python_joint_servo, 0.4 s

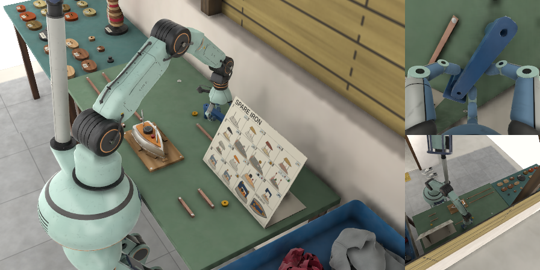R joints -18 45 83 -4 45 12, 537 179 47, 0 -1 -100, 99 15 0, 48, tips 0 -32 133, 27 16 133, -28 16 132. Torso joints 276. Base. Camera -335 -1155 1246, 39 67 -63, 86 -51 0
arm.servo_j([-0.311, 0.788, 1.445, -0.069, 0.779, 0.203])
arm.gripper.move(0.048)
arm.move_thumb(0.000, -0.032, 0.133)
arm.move_index(0.027, 0.016, 0.133)
arm.move_middle(-0.028, 0.016, 0.132)
torso.move(0.276)
base.move(0.000, 0.000, 0.000)

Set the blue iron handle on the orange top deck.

arm.servo_j([-0.311, 0.788, 1.447, -0.069, 0.775, 0.204])
arm.gripper.move(0.039)
arm.move_thumb(0.000, -0.027, 0.133)
arm.move_index(0.023, 0.014, 0.133)
arm.move_middle(-0.024, 0.014, 0.132)
